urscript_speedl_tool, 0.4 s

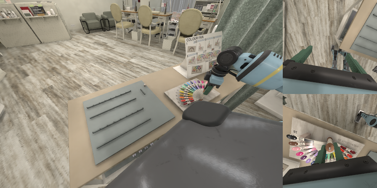R 381 393 391, 2 100 -2, -45 -1 -89, 26. L -403 184 -25, 0 100 0, 79 0 61, 110. Base. Head -37 47. Camera 485, 0 73 68, 100 0 0

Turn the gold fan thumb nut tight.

speedl(in_tool([0.000, 0.000, 0.000, 0.00, 0.00, 0.01]), a=5) # right
rq_move(172) # right
speedl(in_tool([0.000, 0.000, 0.000, 0.00, 0.00, 0.00]), a=5) # left
rq_move(0) # left
set_base([0.000, 0.000, 0.000])
set_head([0.00, 0.00])
